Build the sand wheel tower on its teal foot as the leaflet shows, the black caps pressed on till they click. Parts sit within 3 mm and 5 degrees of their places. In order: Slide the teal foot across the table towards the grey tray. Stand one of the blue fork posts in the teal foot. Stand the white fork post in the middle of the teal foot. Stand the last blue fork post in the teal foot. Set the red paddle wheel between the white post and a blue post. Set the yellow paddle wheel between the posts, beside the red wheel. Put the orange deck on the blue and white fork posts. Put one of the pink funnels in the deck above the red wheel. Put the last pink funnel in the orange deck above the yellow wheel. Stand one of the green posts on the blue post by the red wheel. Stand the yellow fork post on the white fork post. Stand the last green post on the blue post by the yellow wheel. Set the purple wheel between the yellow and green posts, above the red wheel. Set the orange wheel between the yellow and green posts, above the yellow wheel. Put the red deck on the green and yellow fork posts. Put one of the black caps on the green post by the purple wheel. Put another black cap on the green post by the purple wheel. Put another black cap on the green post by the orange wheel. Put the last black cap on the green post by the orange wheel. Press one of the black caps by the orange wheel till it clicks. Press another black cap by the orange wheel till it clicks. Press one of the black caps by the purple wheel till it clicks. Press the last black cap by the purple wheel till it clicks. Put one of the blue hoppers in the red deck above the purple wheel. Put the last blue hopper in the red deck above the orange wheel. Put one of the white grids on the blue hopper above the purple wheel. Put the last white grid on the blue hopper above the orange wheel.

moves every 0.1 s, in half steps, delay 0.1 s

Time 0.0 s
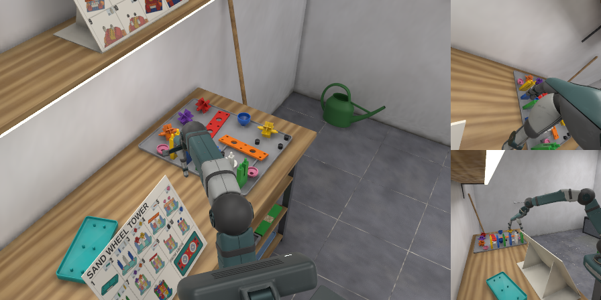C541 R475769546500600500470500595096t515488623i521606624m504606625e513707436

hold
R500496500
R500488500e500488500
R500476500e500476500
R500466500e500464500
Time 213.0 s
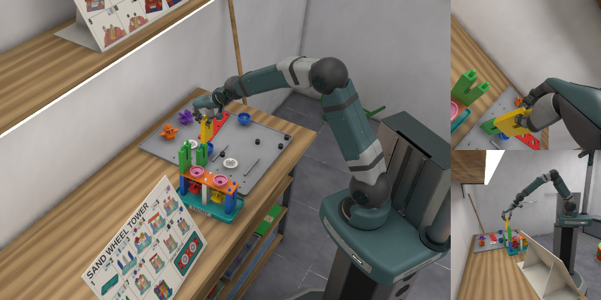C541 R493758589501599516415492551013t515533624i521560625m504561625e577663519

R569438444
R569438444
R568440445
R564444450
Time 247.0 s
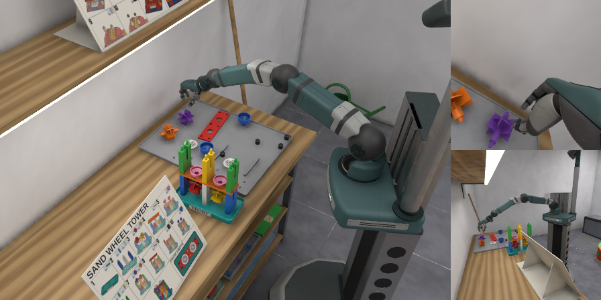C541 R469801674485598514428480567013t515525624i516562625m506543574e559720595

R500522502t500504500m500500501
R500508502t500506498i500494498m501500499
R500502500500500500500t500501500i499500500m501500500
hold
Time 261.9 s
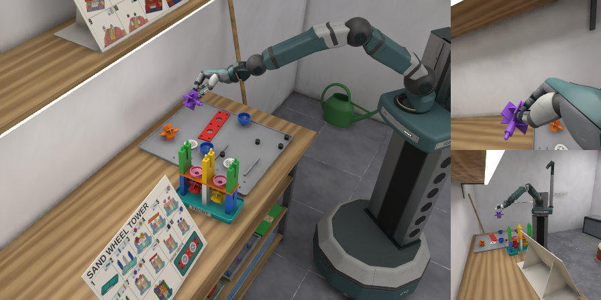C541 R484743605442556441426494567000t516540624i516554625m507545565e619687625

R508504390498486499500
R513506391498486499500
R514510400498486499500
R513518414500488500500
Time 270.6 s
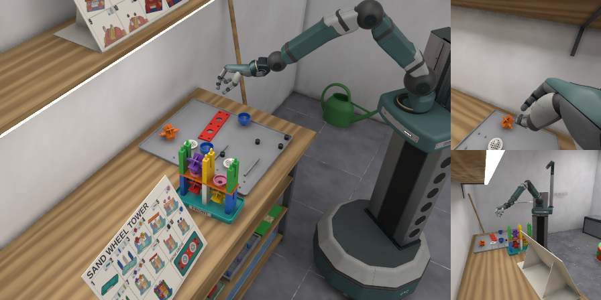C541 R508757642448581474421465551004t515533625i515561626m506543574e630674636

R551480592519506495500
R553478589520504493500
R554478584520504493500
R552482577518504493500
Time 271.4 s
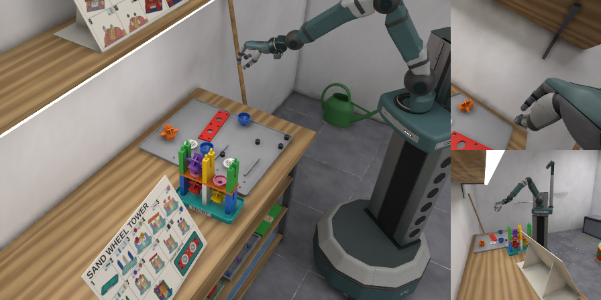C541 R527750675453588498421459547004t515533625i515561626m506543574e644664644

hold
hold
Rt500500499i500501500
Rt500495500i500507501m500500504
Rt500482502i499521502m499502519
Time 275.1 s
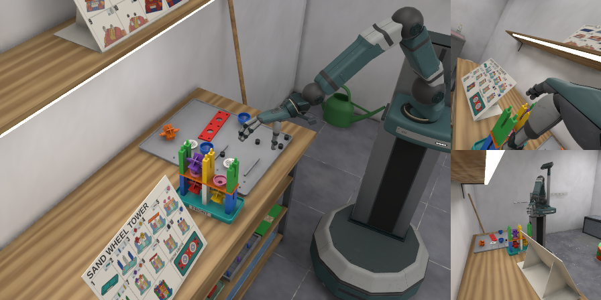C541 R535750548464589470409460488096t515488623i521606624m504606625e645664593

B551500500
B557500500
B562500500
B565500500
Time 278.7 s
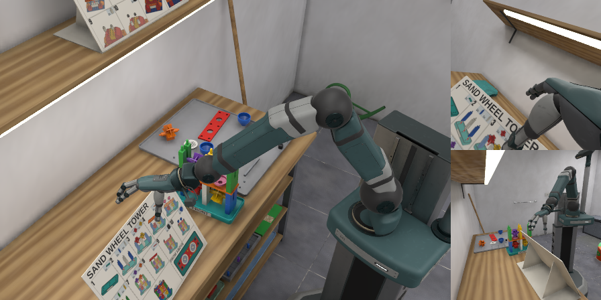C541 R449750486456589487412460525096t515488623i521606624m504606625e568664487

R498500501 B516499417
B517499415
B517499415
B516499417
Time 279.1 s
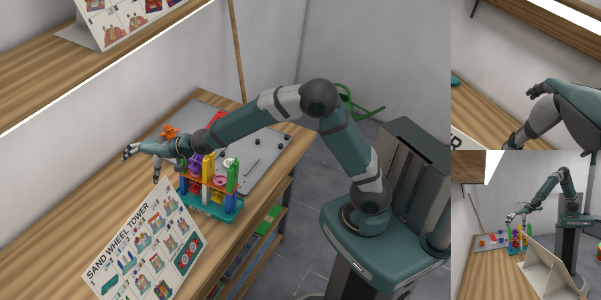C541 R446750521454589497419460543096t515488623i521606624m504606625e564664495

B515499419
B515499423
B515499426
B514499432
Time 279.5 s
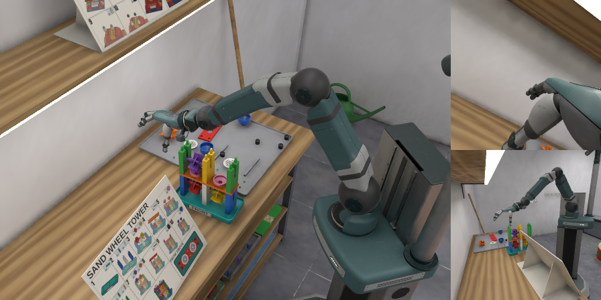C541 R454750564455589509433460563096t515488623i521606624m504606625e560664509

B512499438
R502500501 B511499445
B509499452
R501500498 B508499460
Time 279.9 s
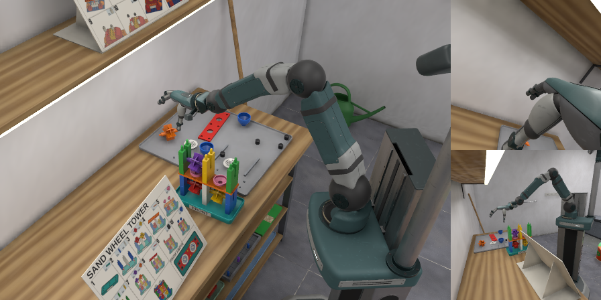C541 R464750589457589516444460573096t515488623i521606624m504606625e560664516

R500500498 B506500468
B505500477
R498500500 B503500486
R498500498 B502500494
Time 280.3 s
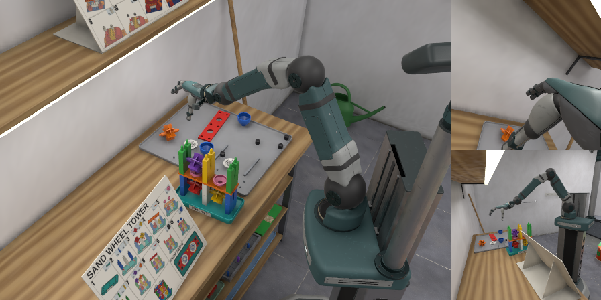C541 R472750603458589520452460578096t515488623i521606624m504606625e560664521

hold
hold
hold
R500500500
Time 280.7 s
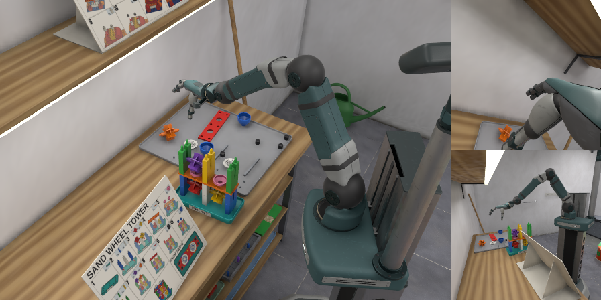C541 R472750604459589521453460578096t515488623i521606624m504606625e560664521

hold
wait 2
R494516511t500510502i500492502m500494500
R486534526t500516502i500484502m500488500
R477556543500502500500t500515501i500485501m500488500
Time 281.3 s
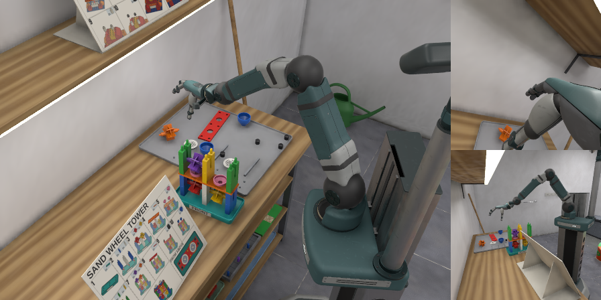C541 R471752605459589521453460578095t515493624i521601625m504603625e559665522

R473568552500502500500t500505500m500489500
R472576558500502500500t500502500i500501500m500499500
R471578562502502500500t500501500i500500499m500496500
R471582564502502500500t500504500i500498500m500499500
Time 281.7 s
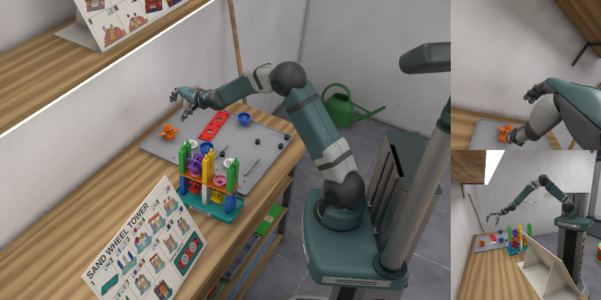C541 R465767616460589521454460579074t516503625i521591626m504593626e551676532

R471582564502504500500t500509500i500494500m500497500
R473580564t499500500i500501500
R475578565502504500500i500502500
R475580565
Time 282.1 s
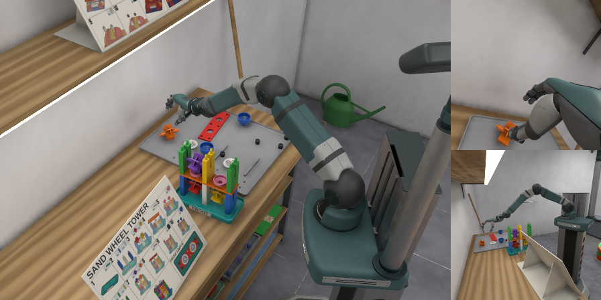C541 R459784630460589523455460580067t515507625i521588626m504590626e543694543

R475580563
R481574556502502500500
R487568542
R494554525500502500500
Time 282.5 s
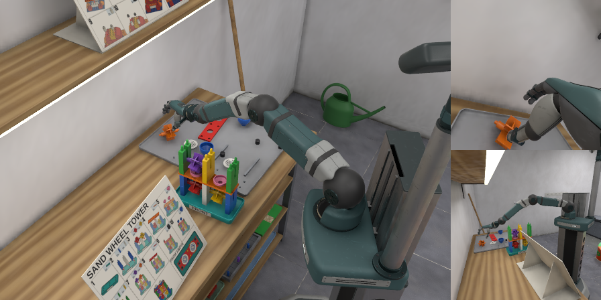C541 R454800642461589524456460580070t515504625i521589626m504590626e539716551

R498540512
R499522504
R500510502502500502500
hold
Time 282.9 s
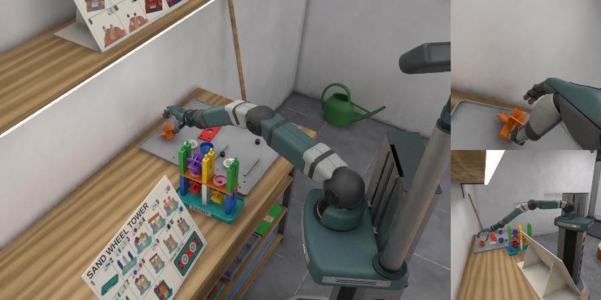C541 R454808644462589524457460581070t515504625i521589626m504590626e538728552

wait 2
R500500500
R500502500
R500514500
R500526500498502502500
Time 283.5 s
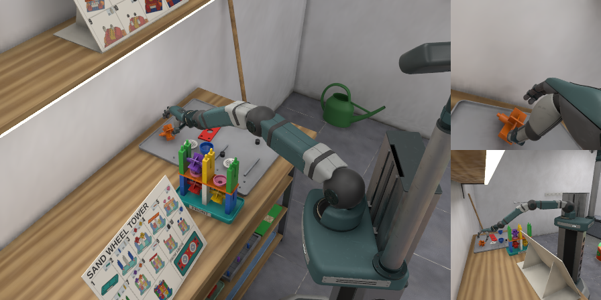C541 R454808644461589524457459581070t515504625i521589626m504590626e538729552

R500534502
R497534504500500500500
R497532508
R494524509
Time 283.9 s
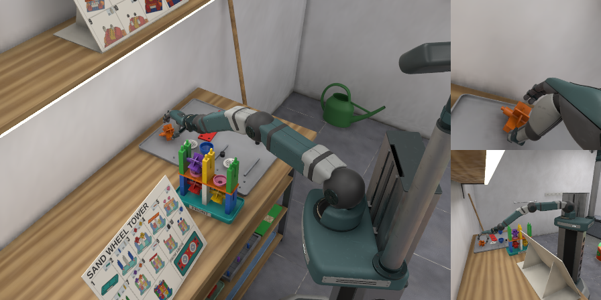C541 R454814645461589524458460581070t515504625i521589626m504590626e538735553

R497514508
hold
hold
hold
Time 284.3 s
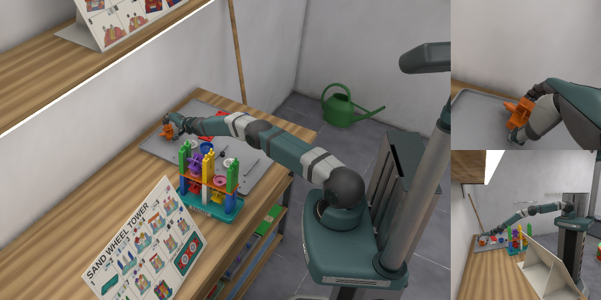C541 R453818646461589524458460581070t515504625i521589626m504590626e538742553

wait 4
Rt500502500i500496500m500495500
hold
Ri500496500m500495500
Rt500502500i500496500m500495500
Ri500496500m500495500
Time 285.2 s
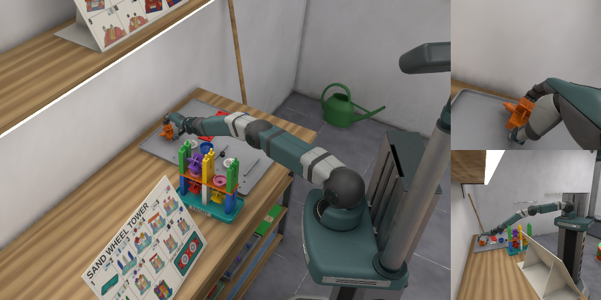C541 R453818646461589524458460581063t515506625i521585626m504584626e539742553

Rt500503500i500496500m500495500
Ri500495500m500495500
Rt500503500i500495500m500494500
Rt500503500i500495500m500494500
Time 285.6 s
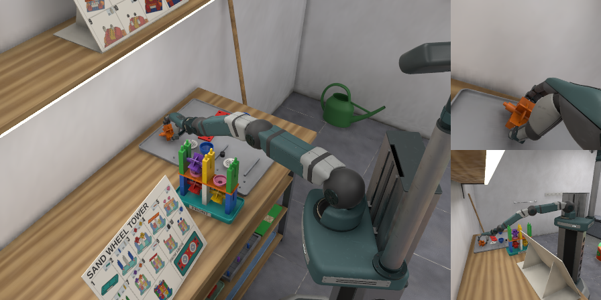C541 R453818646461589524458460581056t515509625i521580626m504578626e539742553

Ri500495500m500494500
Rt500503500i500495500m500494500
Rt500499500i500499500m500494500
Ri500501500m500494500
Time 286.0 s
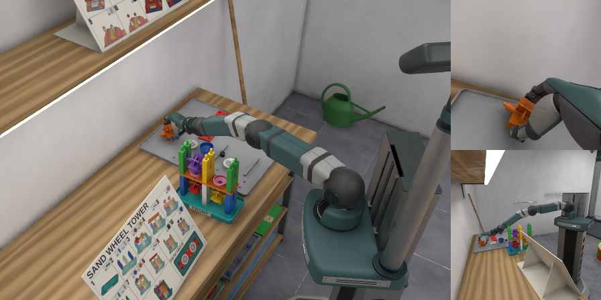C541 R453818646461589524458460581048t515510625i521575626m504571626e539742553

Rm500494500
Rm500494500
R502500500m500494500
Rt501504500i500497500m500498499
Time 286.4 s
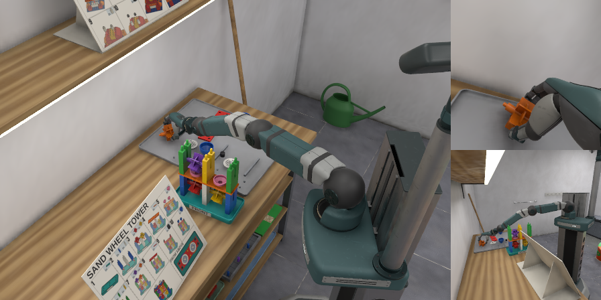C541 R453817646461589524458459581048t515508625i521576626m504565626e539742553

Rt501512499i500492499m500496498
Rt501519498i500488498m500494497
Rt501519498i500489498m500493497
R500490498t501520497i500487497m500490497
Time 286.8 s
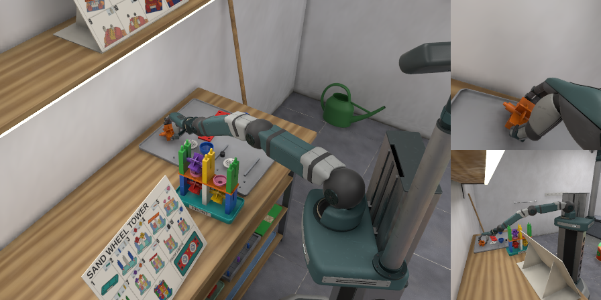C541 R453818646461589524458459581043t515511625i521573625m504565625e539742553

R503468494498502502500t501520497
R509450483491504503500t501517498i499490498m500492498
R522444467481508503500t500515499i499493499m501495499
R533446451473512506500
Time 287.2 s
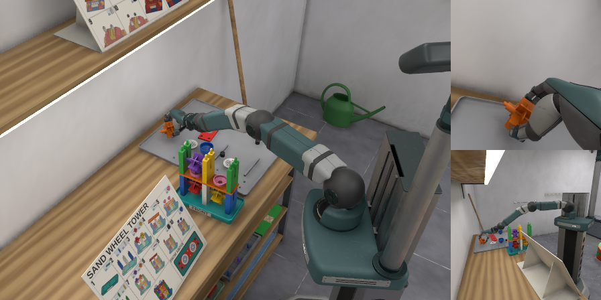C541 R455811644460589521460462584041t515511624i521571625m504563625e538733553

R540446442469516505500t501519498i500492499m501494499
R543448436467516505500t501521497i500490498m500493498
R543448436467518505500t501522497
R543450436465520504500t501521497
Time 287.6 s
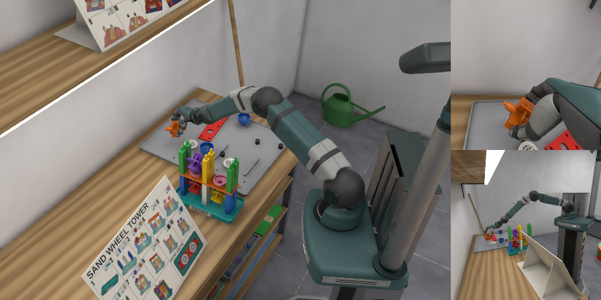C541 R464798629457590504473483595041t515511624i521571625m504563625e542703548

R543448436465520502500
R543448436467520503500
R543448436469522501500
R545448437467522501500
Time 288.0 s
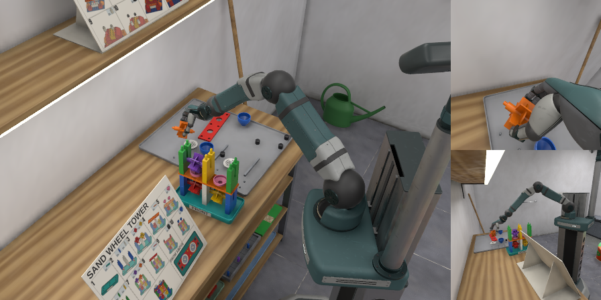C541 R473788615454588490488505599041t515511624i521571625m504563625e548685540

R545448437467524501500
R545450438470524499500
R547450439470524499500
R547448439472526497500
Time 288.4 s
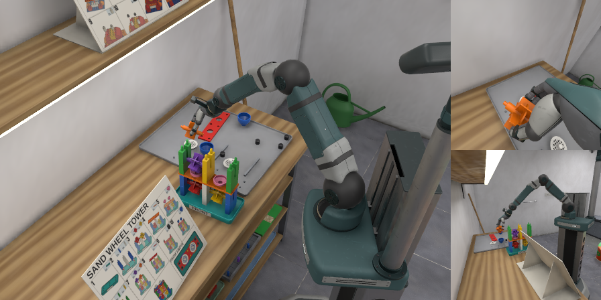C541 R483777602451585480506526596041t515511624i521571625m504563625e556672531

R547448437472526497500
R547448437472528495500
R547448439472528495500
R549448439473528493500
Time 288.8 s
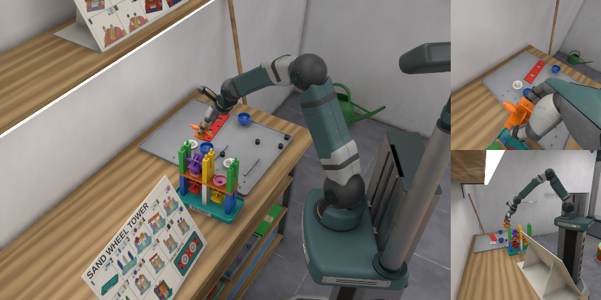C541 R493766588447581474525544586041t515511624i521571625m504563625e564662520

R549448439475528494500
R547448439477528492500
R546450441477528492500
R541458450481524491500
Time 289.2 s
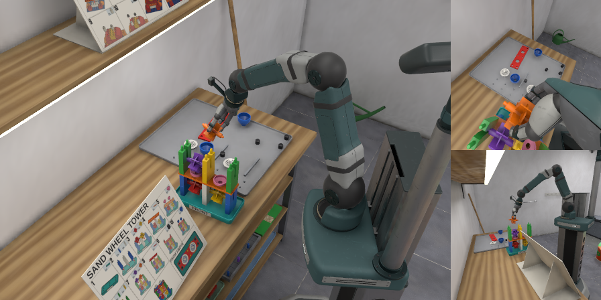C541 R502756577445579472542555573041t515511624i521571625m504563625e571657512

R528468464485516493500
R516480478491510494500
hold
hold
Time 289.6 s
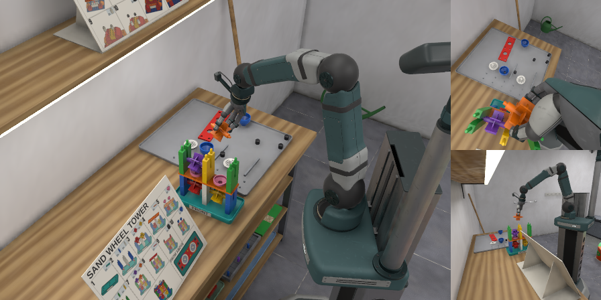C541 R508750570445578471552559562041t515511624i521571625m504563625e577653505

hold
hold
R500498500
B500500509
B500500526
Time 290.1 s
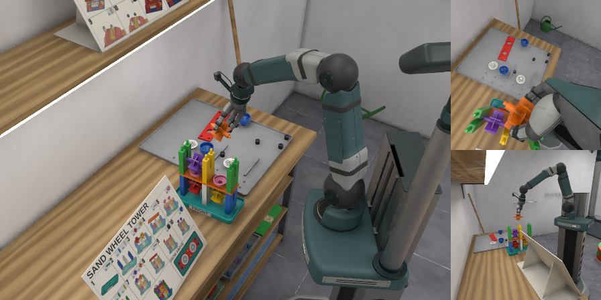C541 R508750570445579471552559562041t515511624i521571625m504563625e577653505

R498500498 B500500545
B500500558
B500500564
B500500563
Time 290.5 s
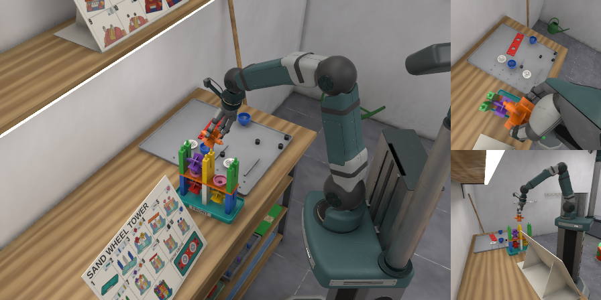C541 R499750558449579465544559568041t515511624i521571625m504563625e575653502

B500500556
Rt500521497 B500500543
B500500525
B503500509
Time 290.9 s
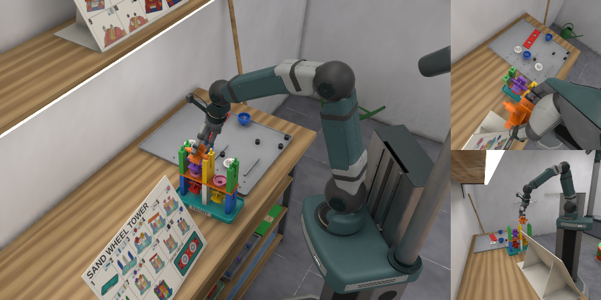C541 R488750539456579457532559574041t515511624i521571625m504563625e573653496

R501500503 B512500500
B521500498
B521500498
B512500499
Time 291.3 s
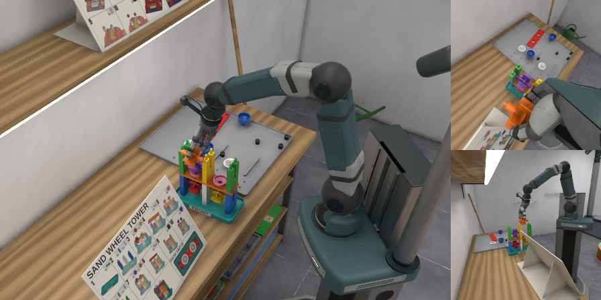C541 R482750536456579456531559574041t514511624i521571625m504563625e566653494

hold
hold
hold
hold
